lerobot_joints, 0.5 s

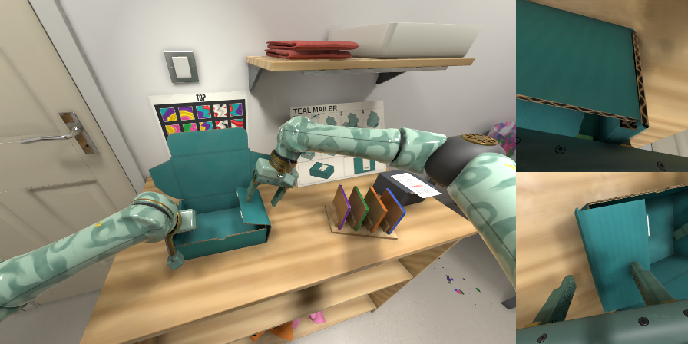R joints 108 41 -93 96 129 -82 77, 558 -126 84, 1 39 -92, 2 92 39, 75. L joints 78 32 -73 114 75 -111 107, 571 109 21, 53 -2 -85, 3 100 0, 9. Torso joints 197. Base. Head -15 36. Camera 215 -23 445, 78 -21 -59, -26 -97 0
{"right_j1.pos": 107.8, "right_j2.pos": 41.0, "right_j3.pos": -93.3, "right_j4.pos": 96.1, "right_j5.pos": 128.7, "right_j6.pos": -82.5, "right_j7.pos": 77.3, "right_grip.pos": 68, "left_j1.pos": 78.0, "left_j2.pos": 32.0, "left_j3.pos": -72.8, "left_j4.pos": 113.6, "left_j5.pos": 74.8, "left_j6.pos": -110.5, "left_j7.pos": 107.1, "left_grip.pos": 8, "t1.pos": 197.1, "forward.pos": 0.0, "left.pos": 0.0, "turn_left.pos": 0.0, "pan.pos": -14.9, "tilt.pos": 36.0}

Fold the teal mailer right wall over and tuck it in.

{"right_j1.pos": 106.4, "right_j2.pos": 40.9, "right_j3.pos": -92.2, "right_j4.pos": 96.2, "right_j5.pos": 128.3, "right_j6.pos": -80.0, "right_j7.pos": 76.7, "right_grip.pos": 60, "left_j1.pos": 77.2, "left_j2.pos": 32.2, "left_j3.pos": -73.1, "left_j4.pos": 114.0, "left_j5.pos": 72.3, "left_j6.pos": -109.5, "left_j7.pos": 107.0, "left_grip.pos": 7, "t1.pos": 196.7, "forward.pos": 0.0, "left.pos": 0.0, "turn_left.pos": 0.0, "pan.pos": -14.9, "tilt.pos": 36.0}
